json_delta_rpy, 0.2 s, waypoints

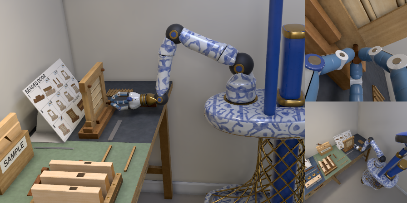R 696 1 65, 99 -1 -10, 4 -87 50, 8, tips 0 -11 146, 10 6 146, -12 7 146. Base. Camera 121 1714 908, 19 -88 -43, -98 -17 -8

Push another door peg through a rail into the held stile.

{"arm": {"position": {"x": 5.0, "y": 0.2, "z": -1.3}, "rotation": {"roll": 0.0, "pitch": 0.1, "yaw": 0.0}, "grip": 0.00, "thumb": {"thumb_x": 0.0, "thumb_y": 9.7, "thumb_z": -4.9}, "index": {"index_x": -13.6, "index_y": -6.5, "index_z": -7.9}, "middle": {"middle_x": 12.8, "middle_y": -7.6, "middle_z": -6.9}}, "base": {"forward": -0.1, "left": 0.0, "turn_left": 0.0}}
